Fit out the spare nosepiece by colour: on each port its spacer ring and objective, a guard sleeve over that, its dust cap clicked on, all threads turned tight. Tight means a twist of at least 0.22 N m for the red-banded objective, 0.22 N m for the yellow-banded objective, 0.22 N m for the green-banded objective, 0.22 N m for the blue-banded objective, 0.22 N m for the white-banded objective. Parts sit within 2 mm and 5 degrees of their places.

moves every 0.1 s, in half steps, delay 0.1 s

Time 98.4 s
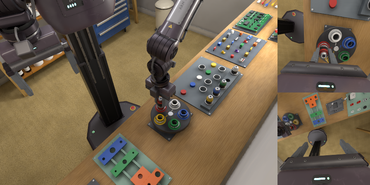C549 R436585334500600500417500444110e363503347 L506665372500600501573500431027e545558422

L499498502
hold
L499498502500502500511
hold
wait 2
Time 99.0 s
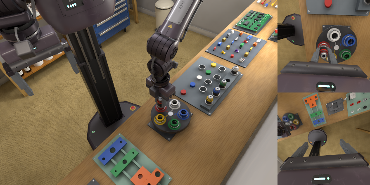C549 R436585334500600500417500444110e363503347 L506665372500600501569500427027e545558422

hold
hold
hold
L499488502
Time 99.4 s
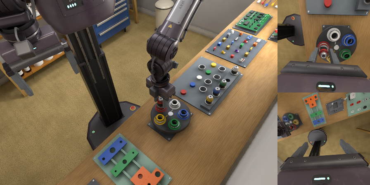C549 R436585334500600500417500444110e363503347 L506665372500600501568500427038e545557422

L501474502
L503454503500488500500
L511440505500470500500
L529448508498440499500e517476528
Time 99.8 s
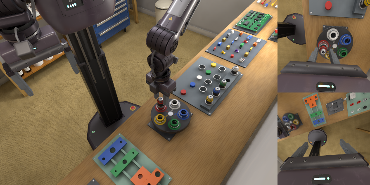C549 R436585334500600500417500444110e363503347 L506658372500600500573500432038e546555423

L549466509500412500500
L572484511500398500500
L590496512500394500500
L600500515500396500500
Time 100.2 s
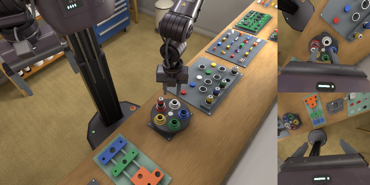C549 R436585334500600500417500444110e363503347 L519651374500600500600500493038e550552432

L601500517500396500500
L595498516500394500500
L589498514500394500500e507504529
L580498511499396498500
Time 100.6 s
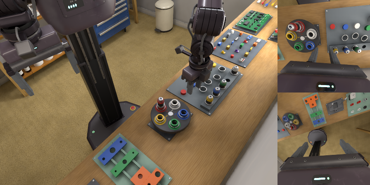C549 R437585335500600500417500444110e363503347 L541651377499600500573500568038e554555443

L568500510501396498500
L554500508500396500500
L538498504500396500500
L522498504501396498500
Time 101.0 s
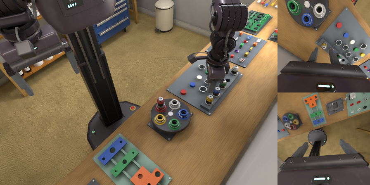C549 R437585335500600500417500444110e363503347 L556651378499600500501500600038e555557448

L511498505501394498500e499510498
L503498503500394500500e499508498
L499498502500394500500e498504491
L498498501500394500500e499500489
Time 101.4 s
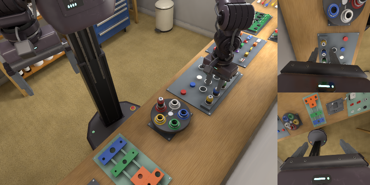C549 R437585335500600500417500444110e363503347 L559652379500600500428500569038e555559449

L498498499500394500500
L498502501500396500500
L497510503500396500500e499502489
L499528502500402500500e497504487
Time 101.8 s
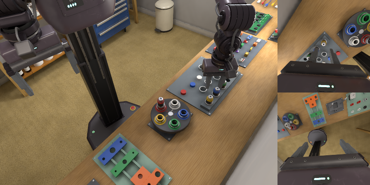C549 R437585335500600500417500444110e363503347 L559652379500600500400500495038e554561449

L500542500500416500500e494522484
L497550503500442500500
L498542501500468500500
L498526501
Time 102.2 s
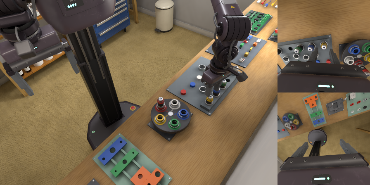C549 R437585335500600500417500444110e363503347 L559662379499600500417500444038e554564447

L498512501498498499500
L498504501
hold
hold
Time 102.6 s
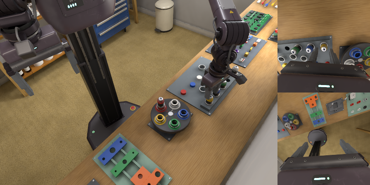C549 R437585335500600500417500444110e363503347 L559665379499600500419499441038e553566447

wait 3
L498498501
L496498501
hold
hold
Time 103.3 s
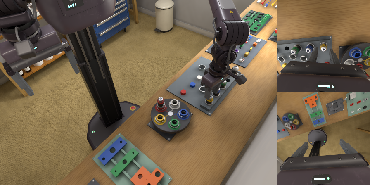C549 R437585335500600500417500444110e363503347 L558665379499600500419499441038e553566447

hold
L499514502
L499530502
L498538501
L498536501
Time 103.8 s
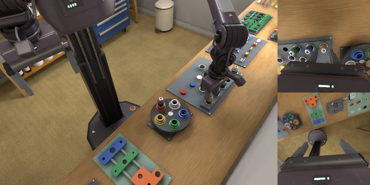C549 R437585335500600500417500444110e363503347 L558668379499600500419499441038e553568446

L498526501
L498516501
hold
hold
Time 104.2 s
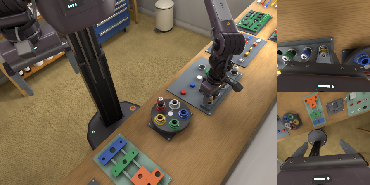C549 R437585335500600500417500444110e363503347 L558675379499600500419499441038e551571444

L499496502501500498462
L499498502
L498498501500500500500
hold
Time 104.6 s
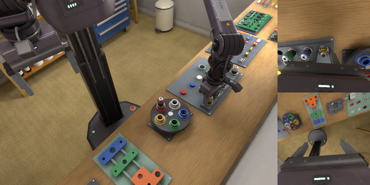C549 R437585335500600500417500444110e363503347 L558675379500600500419500441038e551571444

hold
hold
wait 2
L499488502
L498474501
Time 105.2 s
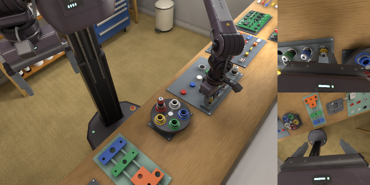C549 R437585335500600500417500444110e363503347 L558675379500600500419500441026e551571444

L494446498
L486424496
L471422492500498500500e507468498
L450436484500496500500
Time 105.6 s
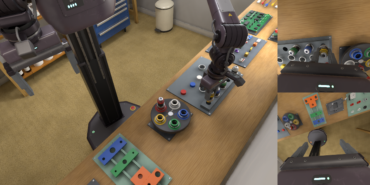C549 R437585335500600500417500444110e363503347 L557664378500600500419500441026e553567447

L430460475e496480468
L414482466502498501500e489488449
L406492464502496501500e484500446
L402496463e480506445
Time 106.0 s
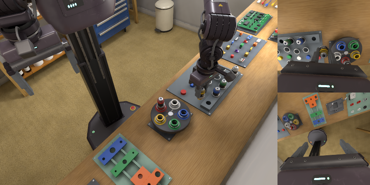C549 R437585335500600500417500444110e363503347 L543655373500600500420500439026e553562441

L402498465500498500500e477496440
L406498466498496499500e473496439
L413498468e470504442
L422498473499498502500e469506446
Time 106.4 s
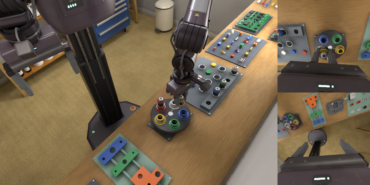C549 R437585334500600500417500444110e363503347 L522655364500600500422500437026e548562429

L436498476499496502500
L450498480
L464498488500498500500
L476498496500498500500
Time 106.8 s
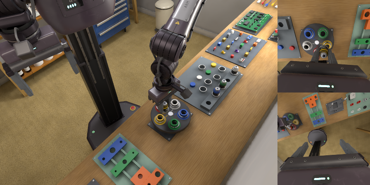C549 R436585334500600500417500444110e363503347 L507655358500600500424500435026e542564419

L488498499500498500500
L494500500500496500500
L498510501
L499520502
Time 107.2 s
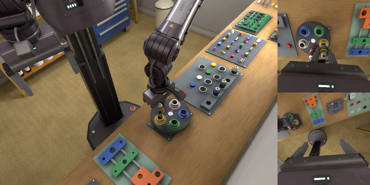C549 R436585334500600500417500444110e363503347 L503655357500600500425500434026e540564417

L501520504
L501512504
L501504502
L499500502
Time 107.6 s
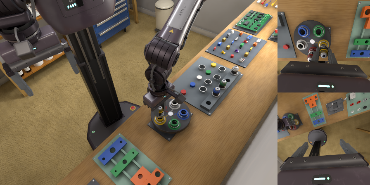C549 R436585334500600500417500444110e363503347 L503659357500600500425500434026e539566417

hold
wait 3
L501498504
hold
hold
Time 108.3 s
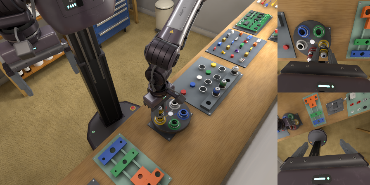C549 R436585334500600500417500444110e363503347 L504659357500600500425500434026e539567417

hold
L501500502
L501504504
L499506504
L499508502
L499510502
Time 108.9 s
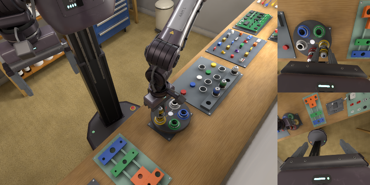C549 R436585334500600500417500444110e363503347 L504660357500600500425500434026e539567417

L499508504
L499508504
L499508502
L499508502
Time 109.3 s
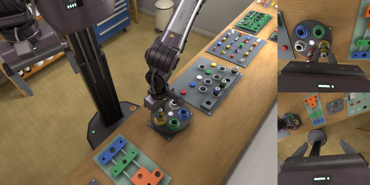C549 R436585334500600500417500444110e363503347 L504663357500600500425500434026e539568417

L501508502
hold
hold
hold
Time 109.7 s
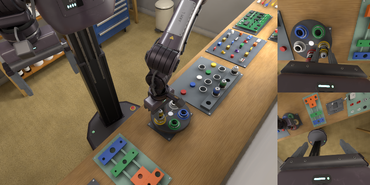C549 R436585335500600500417500444110e363503347 L504664357500600500425500434026e538569416

L501502504500532500500
L501502504500566500500e497480489
L501502504500588500500
L501502504500602500500
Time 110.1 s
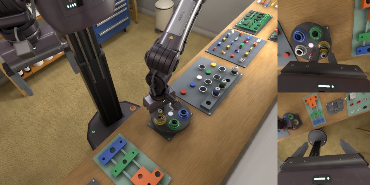C549 R436585334500600500417500444110e363503347 L504664357500600500411500454026e538567416

L501502504500606500500
L499502504500608500500e494474486
L499502504500608500500
L499502504500608500500
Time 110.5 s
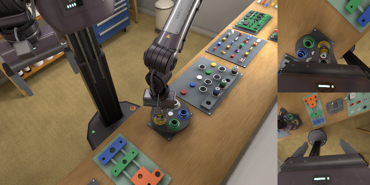C549 R436585334500600500417500444110e363503347 L504664357500600500405500531026e538561413

L499502504500608500500e488468482
L499502504500602500500
L499502504500578500500
L499502504500550500500
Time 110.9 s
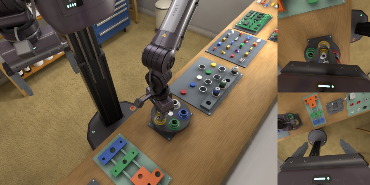C549 R436585334500600500417500444110e363503347 L504664357500600500457500590026e536555410

L499502504500538500500
L499502504500536500500
L499502504500536500500
L499502504500540500500
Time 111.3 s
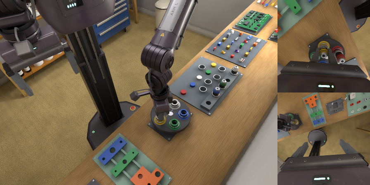C549 R436585334500600500417500444110e363503347 L504664357500600500489500599026e535552409

L499502504500566500500e485478486
L499502504500594500500
L499502504500604500500e490490491
L499502504500606500500e497506497
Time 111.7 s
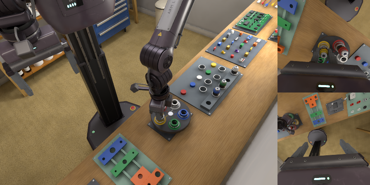C549 R436585334500600500417500444110e363503347 L504664357500600500539500592026e533547407

L499502504500608500500e502510501
L499502504500608500500
L499502504500606500500e497504497
L499502504500606500500e502506501
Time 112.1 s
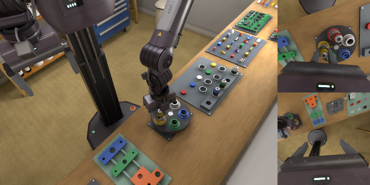C549 R436585335500600500417500444110e363503347 L504664357500600500594500534026e533547407

L499502504500606500500e497506497
L499502504500608500500e499502498
L499502504500608500500e499502498
L499500504500608500500e497504497
